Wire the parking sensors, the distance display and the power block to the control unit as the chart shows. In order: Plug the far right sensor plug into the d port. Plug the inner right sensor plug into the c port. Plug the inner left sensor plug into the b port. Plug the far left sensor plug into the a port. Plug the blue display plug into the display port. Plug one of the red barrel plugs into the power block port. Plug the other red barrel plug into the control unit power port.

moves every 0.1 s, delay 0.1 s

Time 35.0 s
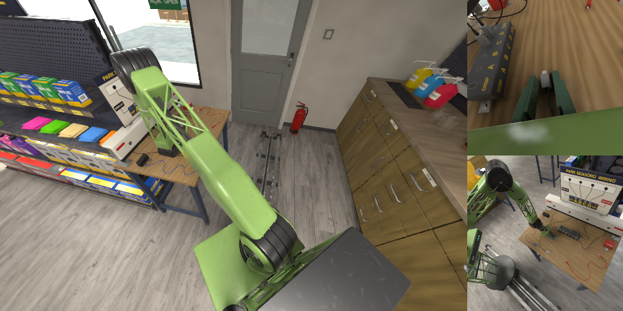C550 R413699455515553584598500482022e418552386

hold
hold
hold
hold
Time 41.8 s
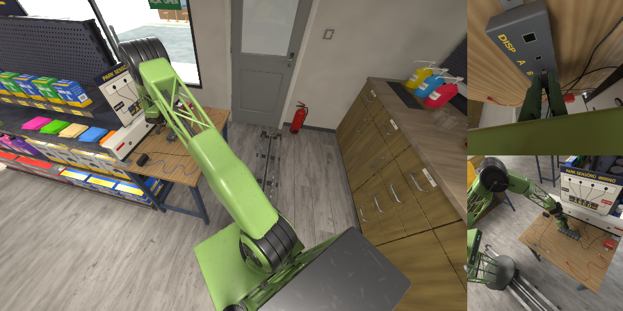C550 R387690477513586550403499526014e426546390

R500508500
R500509500
R500510500
hold
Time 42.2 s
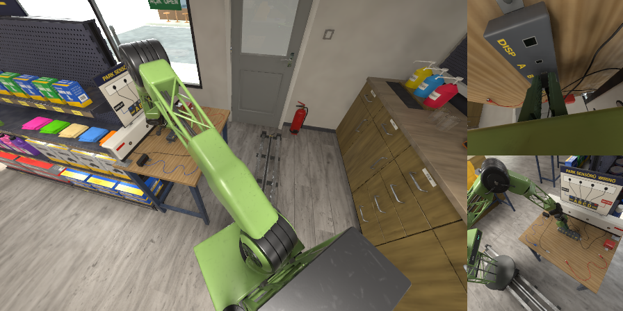C549 R386692477513585551403499526014e426548390

hold
R500502500500500500500
R500500500
R500499500500500500500
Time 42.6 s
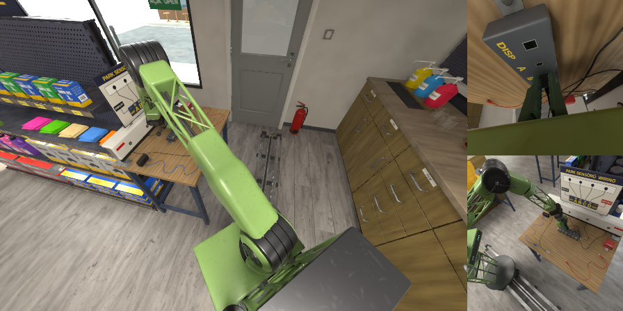C550 R386692477513585551403499526014e426548390

hold
hold
R500499500500500500513
hold
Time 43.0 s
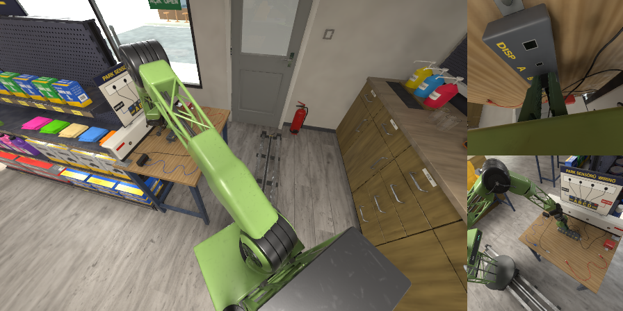C550 R386692477513585551403499526014e426548390

hold
hold
R500501500
hold
hold
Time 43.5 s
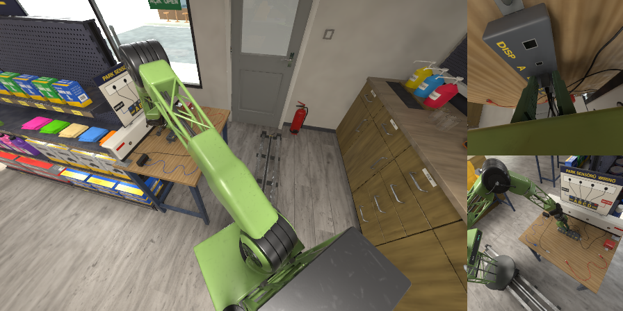C550 R386692477513585551403499526027e426548390

hold
R499492495
R498483489
R497472484
R498466482500499499500
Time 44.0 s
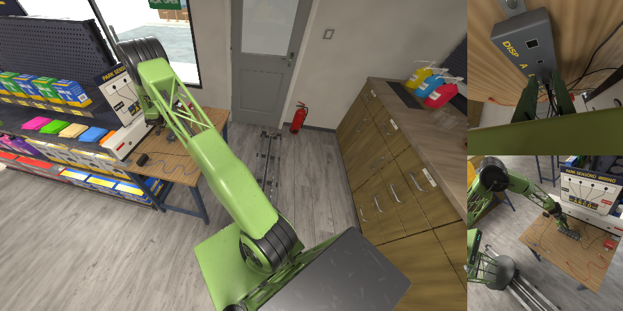C550 R386685472513585551403499526027e426542386

R500467481499495496500
R502471483497490492500
R504479488496487490500
R506485492496486489500
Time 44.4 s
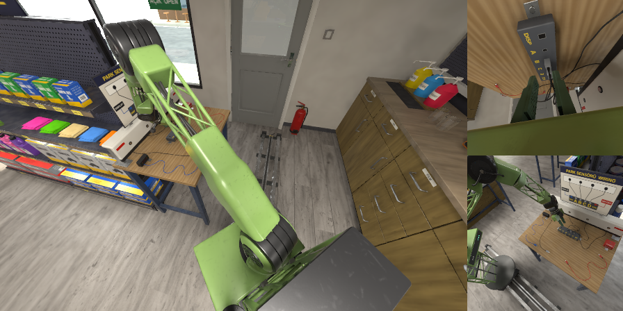C550 R386673465515585550401510512027e429531379

R507487493497486489500
R508488492497485489500
R509488492496485489500
R510489493496485489500
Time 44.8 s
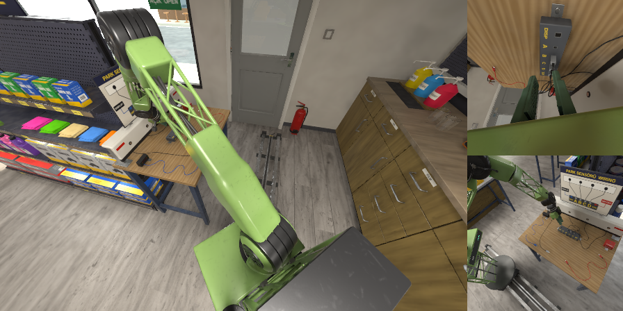C550 R390667462518585550404526488027e431526375

R512491494496485490500
R514493494497485490500
R515493494497485489500
R514494494497485489500
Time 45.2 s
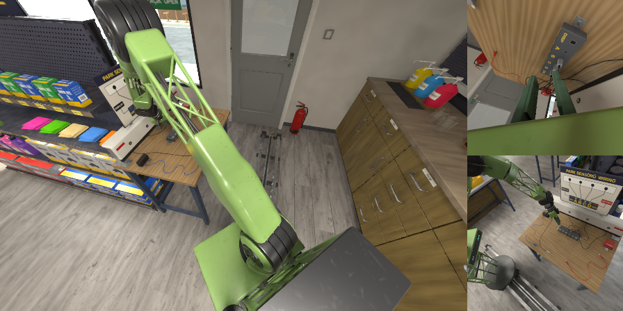C550 R395664459519585550413538468027e434521373

R515496495497485490500
R516497495497485490500
R516498495497485490500
R516499496497485490500
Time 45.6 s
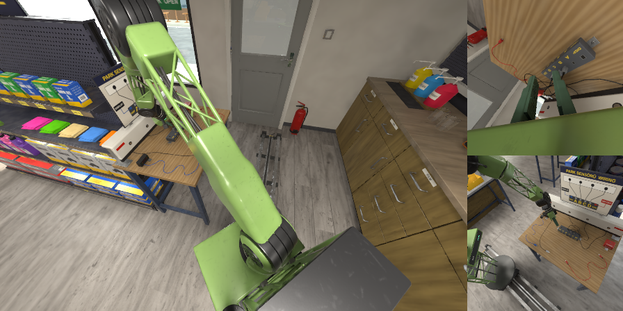C550 R402662457521584550431549447027e438518372

R516501496497485489500
R516501496497485489500
R516501496498485490500
R517501497498485490500
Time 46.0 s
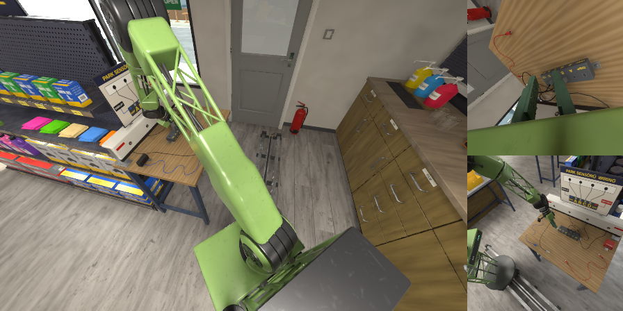C550 R410662455522582552457556429027e440516372

R516503497498485490500
R516504498498485490500
R516504498498485490500
R516504498498485489500
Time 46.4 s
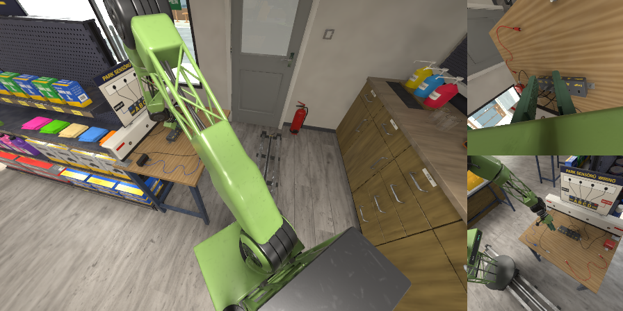C550 R417664454522581555484558420027e443514372

R515504498499484489500
R515505498499484490500
R516506498499485490500
R516507498499486489500
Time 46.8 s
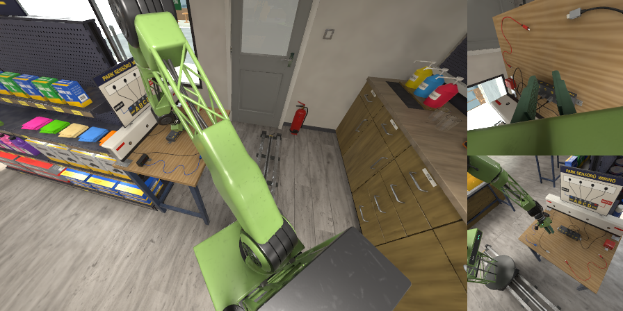C550 R423665453521579558510557419027e445514374

R515507498500485489500
R514507498500485489500
R514507499500485489500
R514507499500485489500
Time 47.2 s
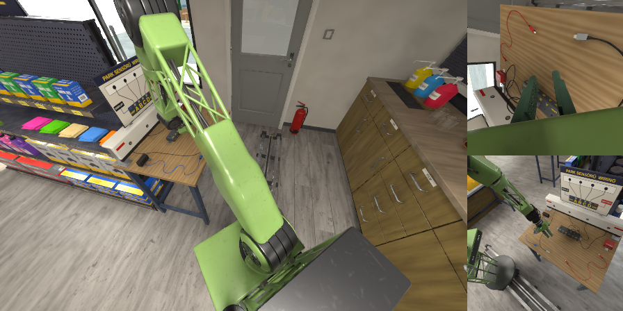C550 R430669452520575563538553424027e446515376

R515508499501486488500
R514508499501486488500
R513510499501486488500
R513509499502486488500
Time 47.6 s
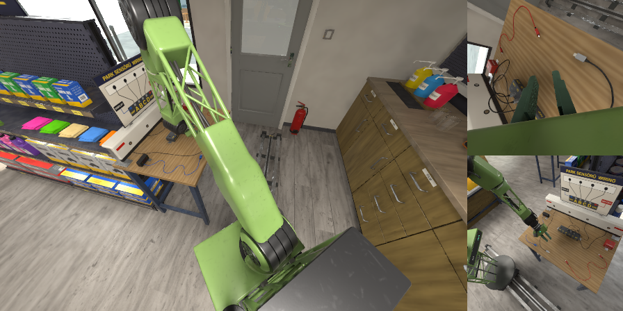C550 R436672452519571568563544436027e447518380

R512510499502486488500
R512510499502486488500
R512510500502486488500
R511511500503487487500
